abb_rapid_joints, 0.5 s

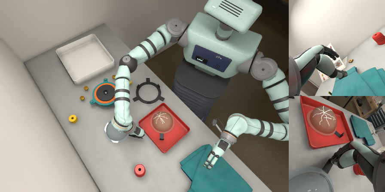R joints 84 41 -67 58 134 -93 -47, 602 -148 51, 6 -22 -97, -24 94 -22, 0, tips 13 32 104, 18 43 105, 4 44 104. L joints 50 66 -41 129 35 -79 94, 564 200 168, 55 -5 -83, -83 7 -55, 50, tips 13 -8 104, 18 -70 106, 3 -71 105. Torso joints 196. Base. Camera 820 26 979, -41 -24 -88, -52 85 1
T_ROB_R: MoveAbsJ [83.5,40.8,-67.5,58.1,133.6,-92.9,-46.6], vmax, fine, tool0;
T_ROB_R: g_MoveTo 0.0;
T_ROB_R: Set_thumb [13.1,32.3,103.7];
T_ROB_R: Set_index [17.9,43.3,105.0];
T_ROB_R: Set_middle [4.0,44.2,104.4];
T_ROB_L: MoveAbsJ [50.4,66.0,-40.6,128.8,34.6,-79.0,93.8], vmax, fine, tool0;
T_ROB_L: g_MoveTo 50.3;
T_ROB_L: Set_thumb [12.9,-7.6,104.3];
T_ROB_L: Set_index [17.9,-70.4,105.5];
T_ROB_L: Set_middle [3.4,-70.7,104.8];
Set_torso [195.9];
Set_base [0.0,0.0,0.0];

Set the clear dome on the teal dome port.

T_ROB_R: MoveAbsJ [85.6,41.7,-67.3,59.1,135.4,-95.7,-44.4], vmax, fine, tool0;
T_ROB_R: Set_thumb [19.9,72.0,75.7];
T_ROB_R: Set_index [15.4,16.4,87.4];
T_ROB_R: Set_middle [4.4,31.1,97.0];
T_ROB_L: g_MoveTo 50.4;
T_ROB_L: Set_thumb [12.6,-7.0,105.0];
T_ROB_L: Set_index [17.9,-70.1,105.5];
Set_base [0.1,0.0,0.0];
